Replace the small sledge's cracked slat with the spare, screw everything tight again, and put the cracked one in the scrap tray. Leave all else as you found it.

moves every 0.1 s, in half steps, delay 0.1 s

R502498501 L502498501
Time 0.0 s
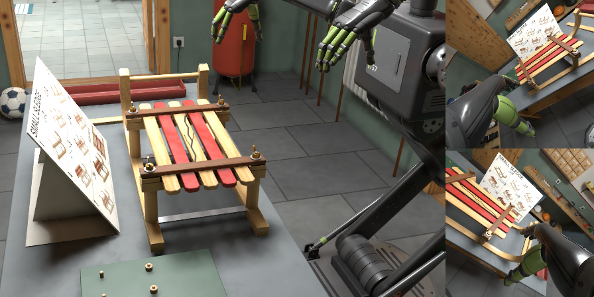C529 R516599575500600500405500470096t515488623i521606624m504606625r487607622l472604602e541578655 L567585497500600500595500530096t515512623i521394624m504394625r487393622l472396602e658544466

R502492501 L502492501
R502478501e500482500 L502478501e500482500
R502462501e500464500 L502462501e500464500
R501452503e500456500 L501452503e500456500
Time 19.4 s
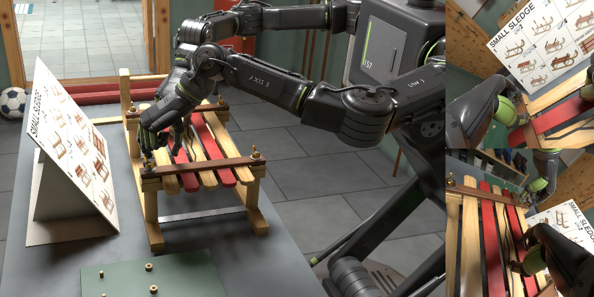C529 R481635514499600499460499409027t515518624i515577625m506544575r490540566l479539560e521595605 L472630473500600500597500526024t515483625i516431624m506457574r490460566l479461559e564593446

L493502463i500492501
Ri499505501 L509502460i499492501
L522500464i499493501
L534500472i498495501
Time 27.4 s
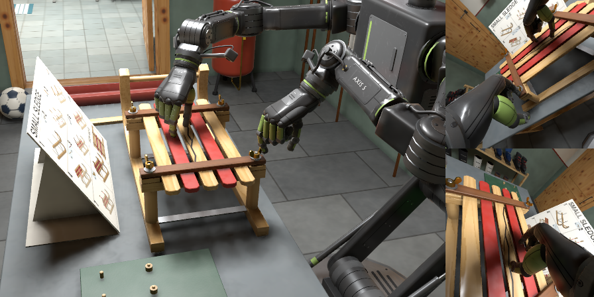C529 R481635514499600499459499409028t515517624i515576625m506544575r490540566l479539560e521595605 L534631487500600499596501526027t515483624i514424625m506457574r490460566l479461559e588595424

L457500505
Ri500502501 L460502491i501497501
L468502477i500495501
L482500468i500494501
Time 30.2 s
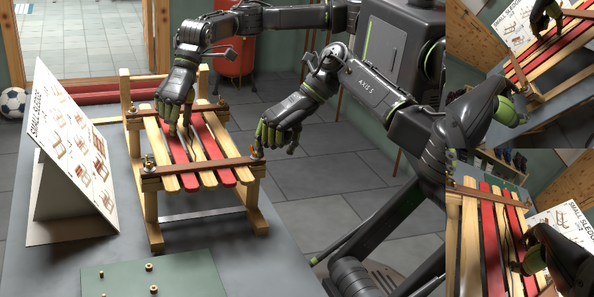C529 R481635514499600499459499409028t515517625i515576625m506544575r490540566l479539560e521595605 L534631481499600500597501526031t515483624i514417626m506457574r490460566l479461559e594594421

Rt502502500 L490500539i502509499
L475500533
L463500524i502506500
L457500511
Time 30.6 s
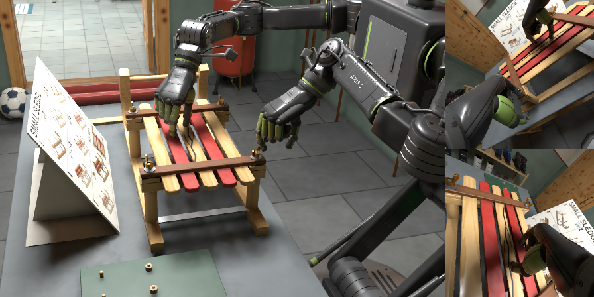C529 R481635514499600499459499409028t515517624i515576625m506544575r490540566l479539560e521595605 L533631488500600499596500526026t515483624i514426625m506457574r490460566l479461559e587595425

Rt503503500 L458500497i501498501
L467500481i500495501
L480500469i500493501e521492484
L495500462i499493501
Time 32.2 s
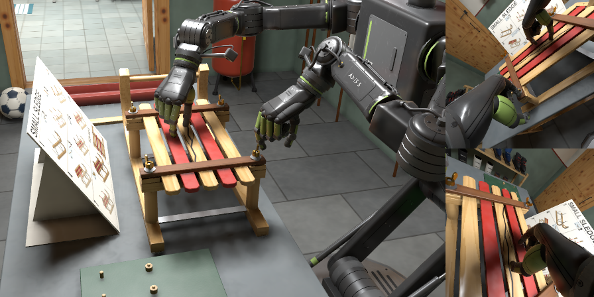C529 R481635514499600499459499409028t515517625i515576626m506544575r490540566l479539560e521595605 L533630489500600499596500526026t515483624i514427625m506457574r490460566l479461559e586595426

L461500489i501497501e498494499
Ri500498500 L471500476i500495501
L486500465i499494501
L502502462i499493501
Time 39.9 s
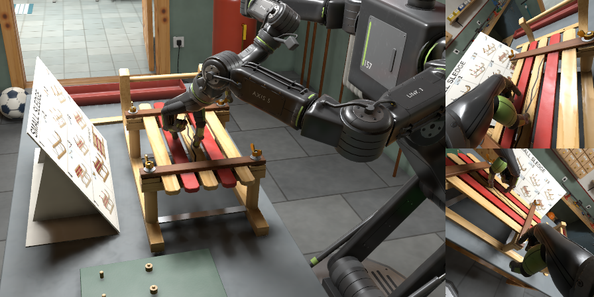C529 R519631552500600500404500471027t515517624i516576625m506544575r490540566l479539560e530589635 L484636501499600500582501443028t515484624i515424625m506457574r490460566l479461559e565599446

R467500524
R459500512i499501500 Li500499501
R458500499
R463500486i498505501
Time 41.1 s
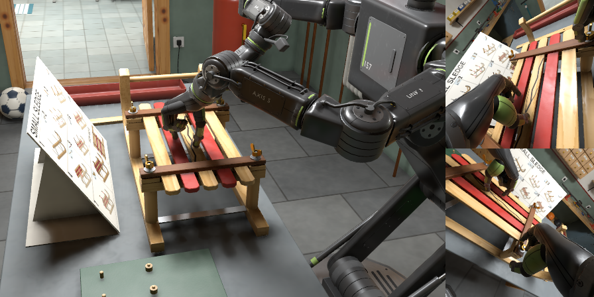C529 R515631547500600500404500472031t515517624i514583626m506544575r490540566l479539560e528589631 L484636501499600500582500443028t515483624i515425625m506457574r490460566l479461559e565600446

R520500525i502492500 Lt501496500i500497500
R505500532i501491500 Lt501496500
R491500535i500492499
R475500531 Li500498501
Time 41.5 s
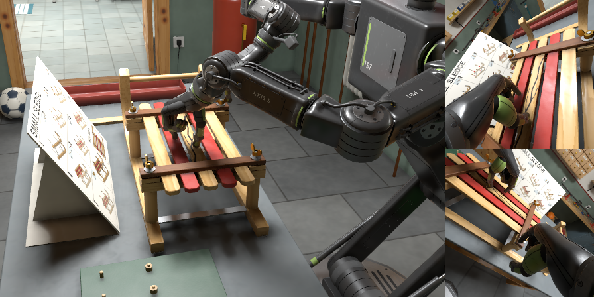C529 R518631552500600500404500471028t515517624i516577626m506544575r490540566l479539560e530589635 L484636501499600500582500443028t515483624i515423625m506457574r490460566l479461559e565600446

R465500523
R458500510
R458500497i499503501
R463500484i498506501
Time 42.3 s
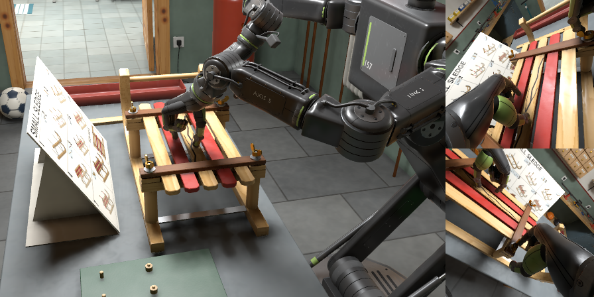C529 R508631552500600500404500472026t515518624i514574625m506544575r490540566l479539560e530589636 L484636501499600500582501443028t515483624i515424625m506457574r490460566l479461559e565599446

R531502473
R537500486i501499500 Lt501495500
R537498499i502496500
R528498515i502493500
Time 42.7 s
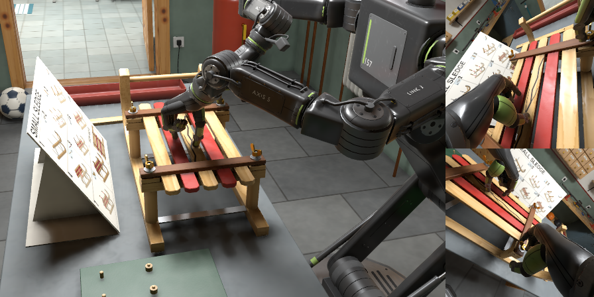C529 R514631547500600500404500472031t515517624i513583625m506544575r490540566l479539560e528589631 L484636501500600500582500443028t515483625i515424625m506457574r490460566l479461559e565599446

R517500528i502492500
R502500533i501491500
R489500534i500492500
R473500531i500494499
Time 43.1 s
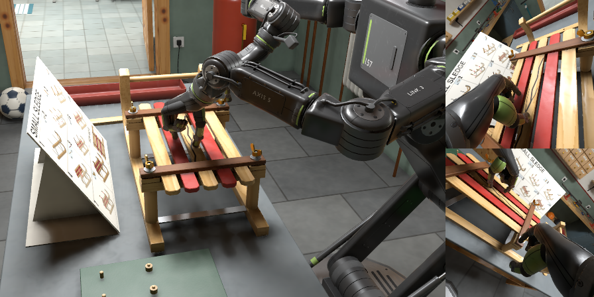C529 R518631552500600500404500471029t515517624i516579626m506544575r490540566l479539560e530589635 L484636501499600500582500443027t515482625i515424625m506457574r490460566l479461559e565599446

R464500523i499496499
R458500510i499500500
R459500495i498503500
R465502480i498506501
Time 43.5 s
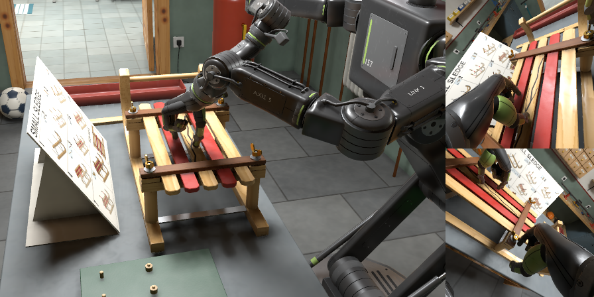C529 R512630556500600500404500471023t515517624i516568624m506544575r490540566l479539560e533589640 L484636501499600500582501443027t515482624i515423625m506457574r490460566l479461559e565599446

R475502471i498508501e483496472
R490502464i498510501e480494469
R504500461i499509501
R519498467i500506500
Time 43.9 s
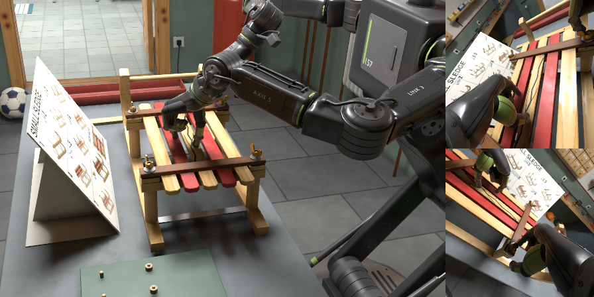C529 R508631552500600500404500472026t515518624i514574625m506544575r490540566l479539560e530588636 L484636501499600500582501443028t515483625i515424625m506457574r490460566l479461559e565599446

R531496473 Lt502496500
R537500488i502499500
R535500503i502496500
R528500517i502493500
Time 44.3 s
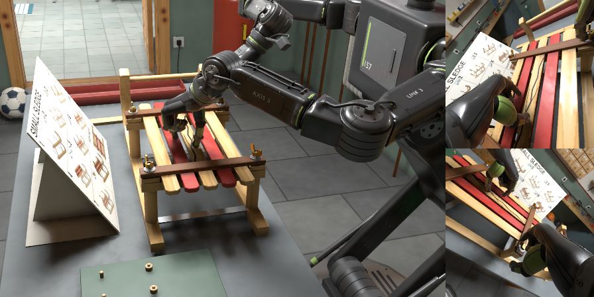C529 R514630547500600500404500472031t515517624i513584625m506544575r490540566l479539560e528589631 L484636501499600500582501443028t515483624i515424625m506457574r490460566l479461559e565599446

R515500527i501492500 Lt501495500
R500500534i501491500
R487498534i500492500
R472498528i500494500
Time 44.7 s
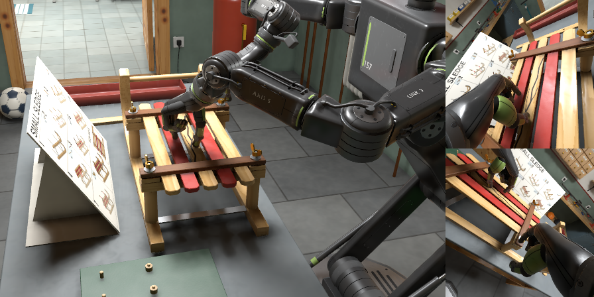C529 R518630552500600500404500471029t515517624i516578626m506544575r490540566l479539560e530589636 L484636501499600500582501443027t515482624i515424625m506457574r490460566l479461559e565600446

R462500520 Lt501496500
R457500507
R457502494i498503500e497494497
R467502481i498506500
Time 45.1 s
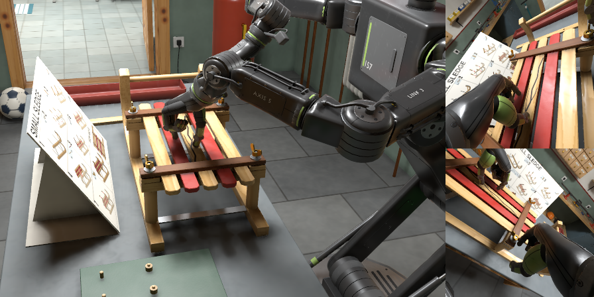C529 R511630556500600500404500471023t515517624i517568625m506544575r490540566l479539560e533589640 L484636501499600500582501443027t515482624i515423625m506457574r490460566l479461559e565599446

R477502470i498509500 Li500499500
R493502463i499510500
R506500462i499509500
R522500465i500506500 Lt502496500
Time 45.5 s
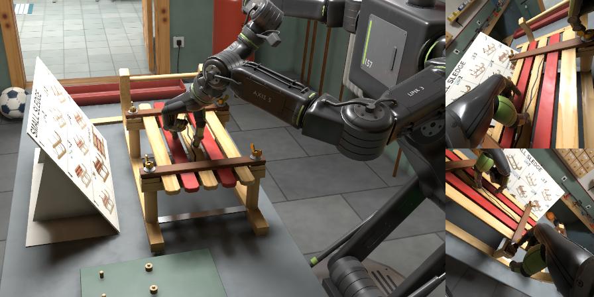C529 R509630552500600500404500472026t515518624i514574625m506544575r490540566l479539560e530588635 L484636501499600500582500443028t515483624i515424625m506457574r490460566l479461559e565599446

R531498473
R536498490i502498501
R535500505i502495501 Lt502495500
R524500520i502493501
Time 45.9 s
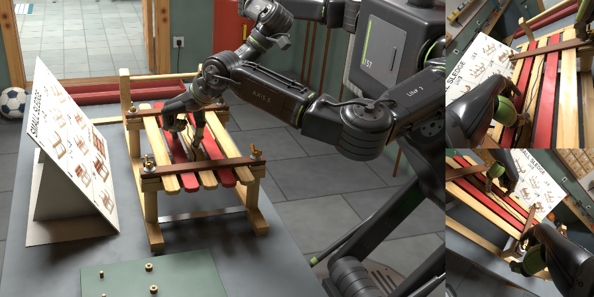C529 R516630547500600500404500472030t515517624i514581625m506544575r490540566l479539560e528589631 L484636501499600500582500443028t515483624i515424625m506457574r490460566l479461559e565599446

R511500528i500496500
R499500530
R489500528
R484500520 Li500498501
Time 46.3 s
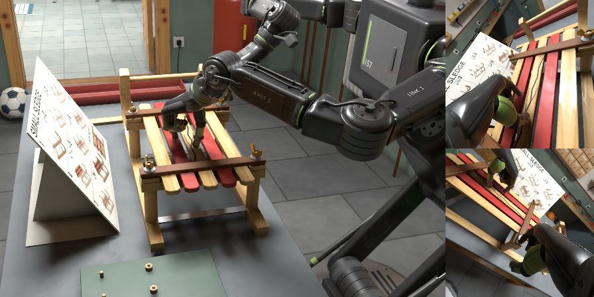C529 R518630553500600500404500472028t515517624i515576626m506544575r490540566l479539560e531589637 L484636501499600500582500443028t515483624i515424625m506457574r490460566l479461559e565599446

R483500511
R488500504
Lt502495501
hold
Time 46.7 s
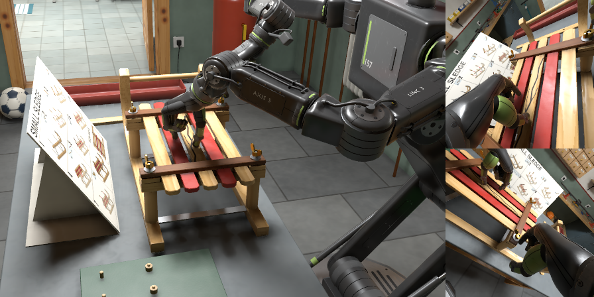C529 R516630556500600500404500472027t515517624i515576626m506544575r490540566l479539560e532589639 L484636501499600500582501443028t515483624i515424625m506457574r490460566l479461559e565599446

hold
hold
hold
R496500499 Lt502496500
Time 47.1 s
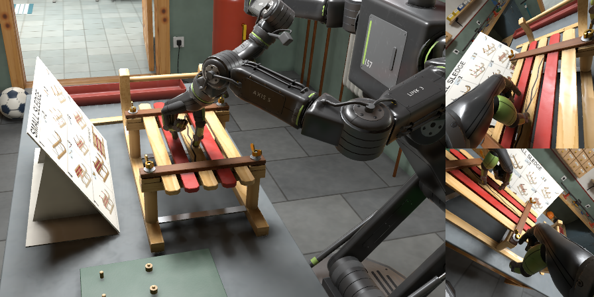C529 R516630556500600500404500472027t515517624i515576626m506544575r490540566l479539560e532589639 L484636501499600500582500443027t515482625i515424626m506457574r490460566l479461559e565599446

R493502497
Li500498500
hold
Lt502496499
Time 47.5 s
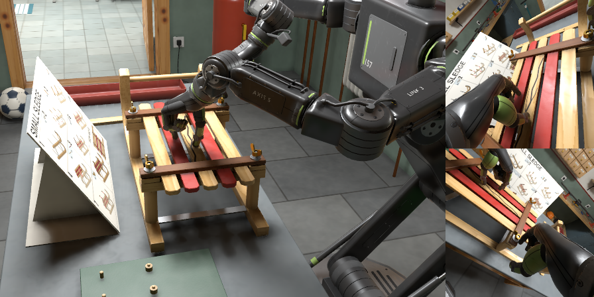C529 R515630555500600500404500472027t515517624i515576626m506544575r490540566l479539560e532589639 L484636501500600500582500443027t515482625i515424625m506457574r490460566l479461559e565599446

hold
hold
R504500495
R508498490
R505490491
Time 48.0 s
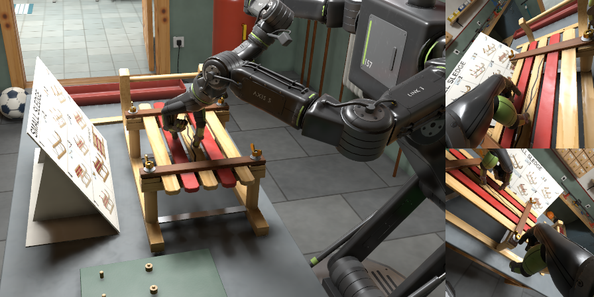C529 R516630555500600500404500472027t515517624i515576626m506544575r490540566l479539560e532589639 L484636501499600500582501443028t515483624i515424625m506457574r490460566l479461559e565599446

R502482494e499484497 Le505516498
R499474497 Lt502495501
R496472499
R484478496
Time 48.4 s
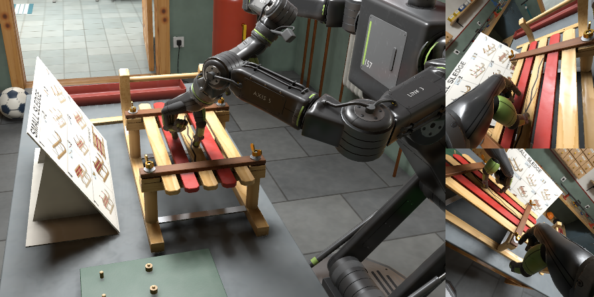C529 R517627554500600500404500472027t515517624i515576626m506544575r490540566l479539560e531586637 L484636501499600500582501443028t515483624i515424625m506457574r490460566l479461559e565599446

R469486490
R446494484
R425498478
R411502475 Li500499500
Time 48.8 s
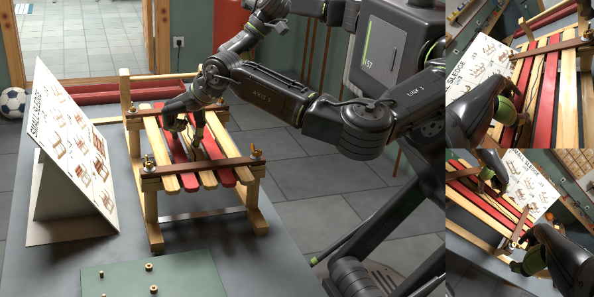C529 R508623551500600500404500472027t515517624i515576626m506544575r490540566l479539560e529586634 L484636501499600500582500443027t515482625i515424625m506457574r490460566l479461559e565599446

R404504472e485500471 Le505518498
R400504470498498499500e485498466
R398502470e482502457
R399502472e483500449 Li500499501
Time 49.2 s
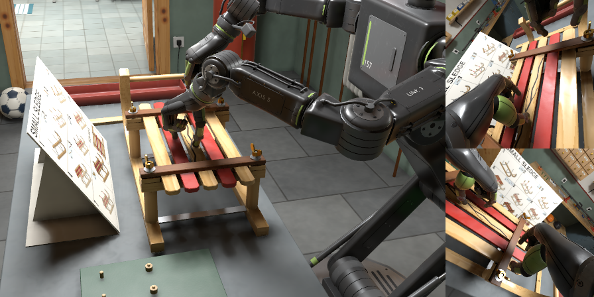C529 R490623546501600500404501471027t515517624i515576626m506544575r490540566l479539560e527585628 L484636501500600499582500443027t515482625i515424625m506457574r490460566l479461559e565599446

R401502473
R406502473
R412504473
R423504477
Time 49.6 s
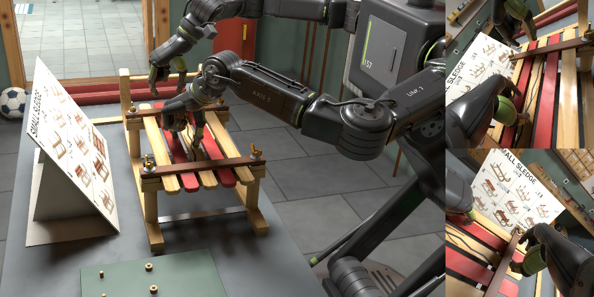C529 R466624538501600500404501471027t515517624i515576626m506544575r490540566l479539560e522586613 L484636501499600500582500443028t515483625i515424626m506457574r490460566l479461559e565599446

R436502482
R451500488 Lt502495499i500498500
R466500489
R481500495
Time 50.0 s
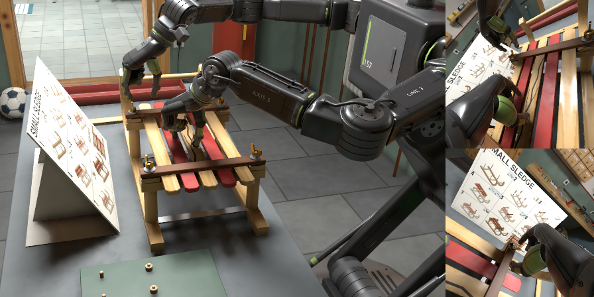C529 R453624535501600500404501471027t515517624i515576626m506544575r490540566l479539560e521586603 L484636501499600500582501443028t515483624i515424625m506457574r490460566l479461559e565599446

hold
hold
hold
hold
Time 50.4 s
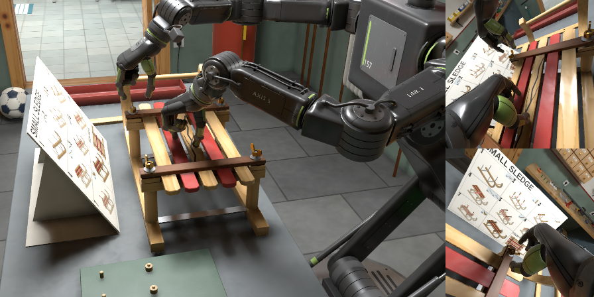C529 R452624534500600499404500471027t515517624i515576626m506544575r490540566l479539560e521586603 L484636501499600500582501443028t515483624i515424625m506457574r490460566l479461559e565599446

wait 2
Lt501494501
hold
Li499498501
R499500502
hold
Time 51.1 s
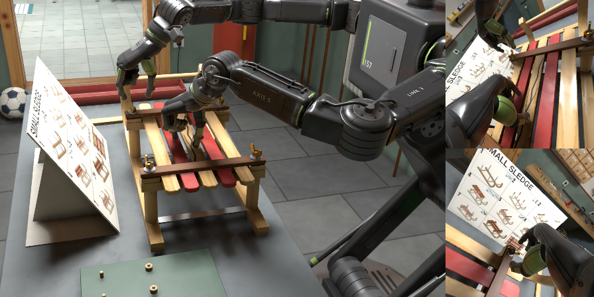C529 R452624534500600499404500471027t515517624i515576626m506544575r490540566l479539560e521586603 L484636501499600500582500443027t515483625i515424625m506457574r490460566l479461559e565599446

R500500500
Li500497500
hold
R499506502
R498516506500502500500
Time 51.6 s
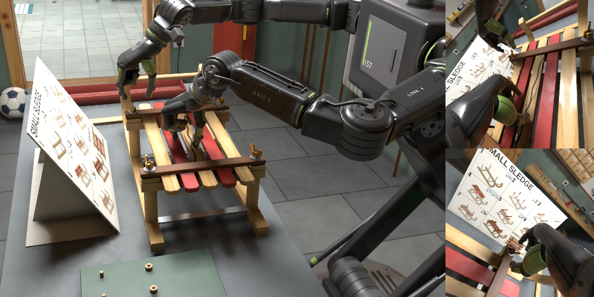C529 R452624534500600499404500471027t515517624i515576626m506544575r490540566l479539560e521586603 L484636501499600500582500443027t515482625i515424626m506457574r490460566l479461559e565599446

R498530506500504500500
R497540501e498510499 Lt502495499i500498500
R500534496e499506497
R504514489e498506493
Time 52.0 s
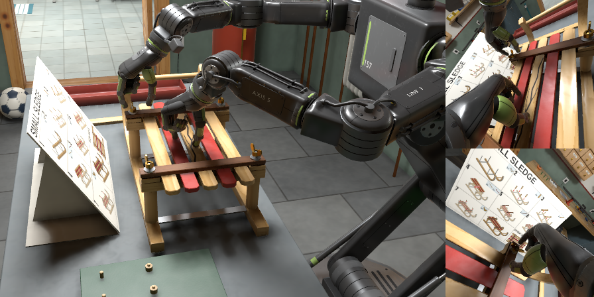C529 R452631535500600500404500473027t515517624i515576626m506544575r490540566l479539560e521588604 L484636501499600500582500443028t515483624i515424625m506457574r490460566l479461559e565599446

R511502483
R517500483
R528500489 Lt501494500
R535500498
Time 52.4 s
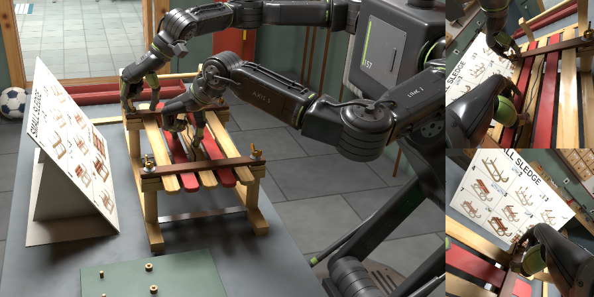C529 R456632531500600499404500473027t515517624i515576626m506544575r490540566l479539560e521589603 L484636501499600500582501443028t515483624i515424625m506457574r490460566l479461559e565599446

R532500510
R526500521
R512498530i501494499
R499500536 Lt501494501
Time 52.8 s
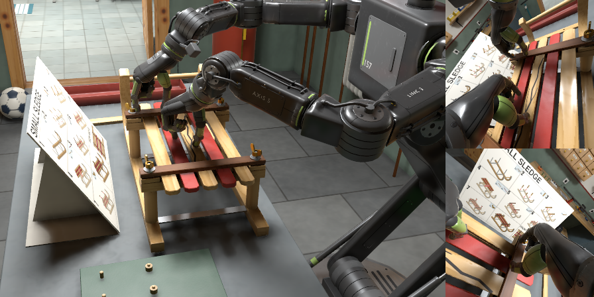C529 R462632534500600499404499472029t515517624i515580626m506544575r490540566l479539560e521590609 L484636501499600500582501443028t515483624i515424625m506457574r490460566l479461559e565599446

R485500535i500494499
R471500532
R462500522
R456502509i498502501 Lt501496500
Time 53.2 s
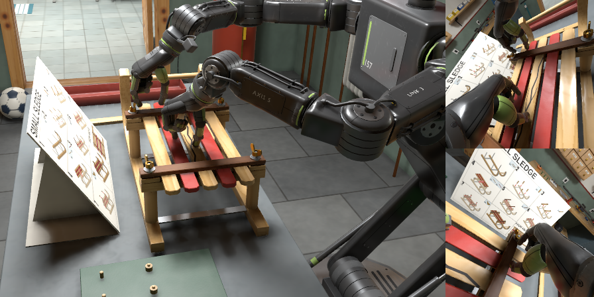C529 R458631540500600499404500472025t515517624i516571624m506544575r490540566l479539560e522590613 L484636501500600500582500443027t515481625i515423625m506457574r490460566l479461559e565599446

R460504493i498504501 Li500500501
R469504480i498507501
R484502468i499506501 Lt501496500
R500500461i500506500e494488466 Li500499500
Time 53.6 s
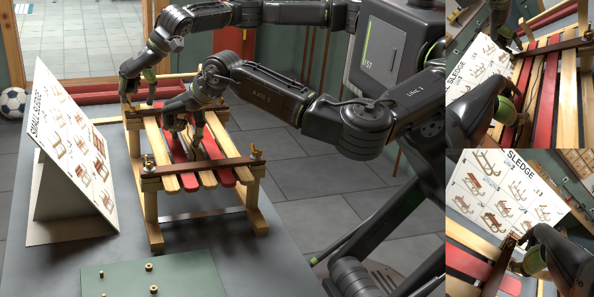C529 R452631538500600499404500473026t515518624i514573625m506544575r490540566l479539560e521590608 L484636501499600500582500443027t515483625i515424626m506457574r490460566l479461559e565599446

R513498464e497488480
R526498471i501503500e497498490
R535498481
R538500495i502498500
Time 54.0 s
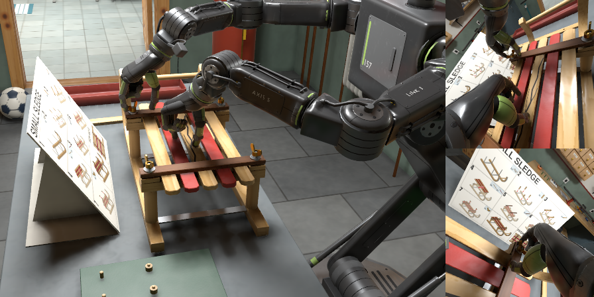C529 R455631532500600500404500473030t515518624i514581625m506544575r490540566l479539560e521589603 L484636501500600500582500443028t515483625i515424625m506457574r490460566l479461559e565599446

R532500510i502495500 Li500498500
R526500523i501493500 Lt502495499
R512498530i501492500
R497500537i500491500 Lt501495499
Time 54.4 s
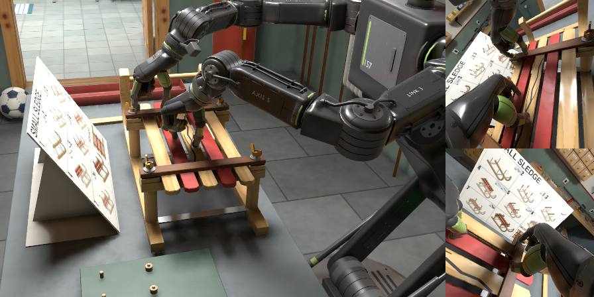C529 R462631535500600499404499472030t515517624i516581626m506544575r490540566l479539560e521589609 L484636501500600500582500443028t515483624i515424625m506457574r490460566l479461559e565599446

R482500536i500492499 Lt501495500
R469500531i499494499
R460500521i498498499
R459502508i498502500 Li500500501
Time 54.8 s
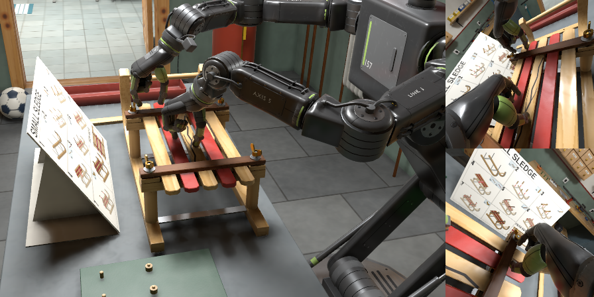C529 R458631540500600499404500472024t515517624i517569625m506544575r490540566l479539560e522590613 L484636501499600500582501443027t515482624i515423625m506457574r490460566l479461559e565599446

R462504492i498506501
R470504478i498508501
R484502468i499508501
R502500462i499507500
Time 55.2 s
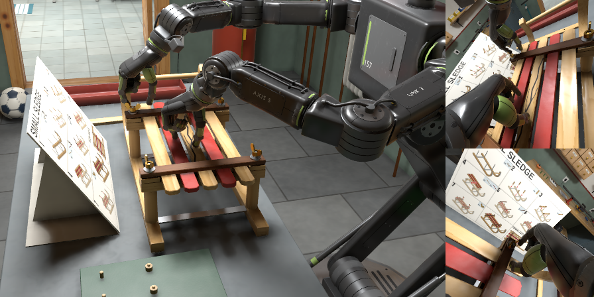C529 R452631538500600499404500473026t515518624i514573625m506544575r490540566l479539560e521590607 L484636501499600500582501443028t515483624i515424626m506457574r490460566l479461559e565599446

R515500465i500505500e498494482
R528500472e498490495
R534498485i501500500e499494508
R537498497i502498500
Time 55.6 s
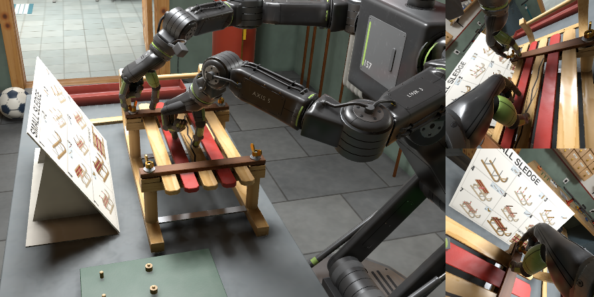C529 R457631532500600500404500473030t515517624i513582625m506544575r490540566l479539560e521589604 L484636501499600500582501443028t515483624i515424626m506457574r490460566l479461559e565600446

R532496512i502495500
R525500524i502493500 Lt501494501
R509500533i501491500
R494500538i500491500
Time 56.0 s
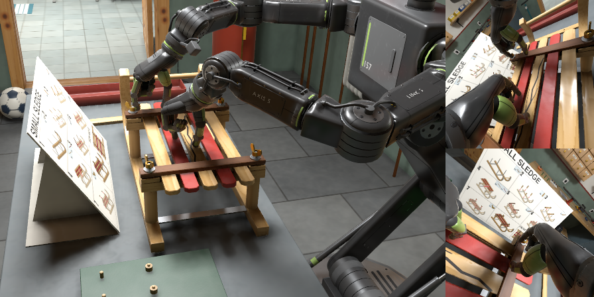C529 R462631535500600499404499472030t515517624i516581625m506544575r490540566l479539560e521589609 L484636501499600500582501443027t515482625i515424626m506457574r490460566l479461559e565599446

R480502535i500492500
R468502528
R461502519i499499500 Lt501496500
R457502505503502499500i498503500 Li500499500
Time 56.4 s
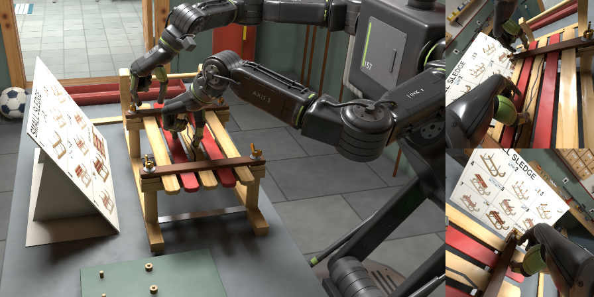C529 R458630540500600499404500472024t515517624i517570625m506544575r490540566l479539560e522589613 L484636501499600500582500443027t515481625i515423626m506457574r490460566l479461559e565599446

R462504492i498505500 Li500500499
R470504478i498508500 Lt501497499
R485504466i498508500
R504500461i499507500
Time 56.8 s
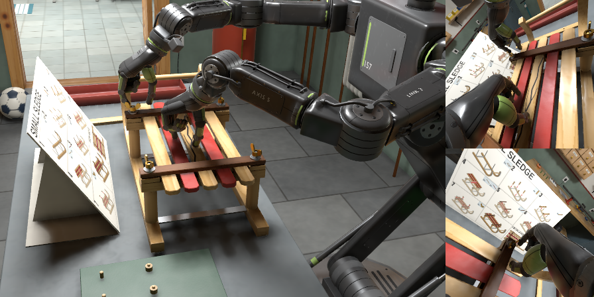C529 R451631537500600500404500473026t515518624i514574625m506544575r490540566l479539560e521589605 L483636501500600499582500443028t515483624i515424625m506457574r490460566l479461559e565599446

R520498465
R530498473i501503501 Li500499501
R535498486e501494513
R537498499i502498500
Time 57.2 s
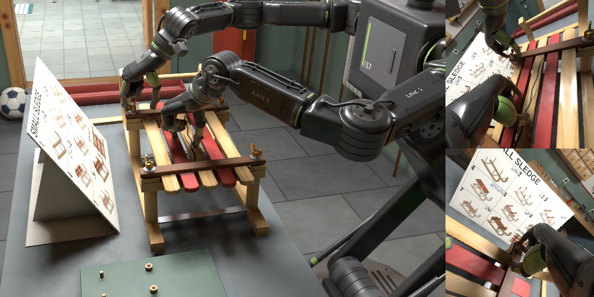C529 R456631532500600500404500473030t515518624i513582626m506544575r490540566l479539560e521589603 L483636501499600500582500443028t515483624i515424625m506457574r490460566l479461559e565599446

R531498514i502495500
R522500526i501492500 Lt501495501
R509500533i501491500
R493500536i500490499 Lt501495501
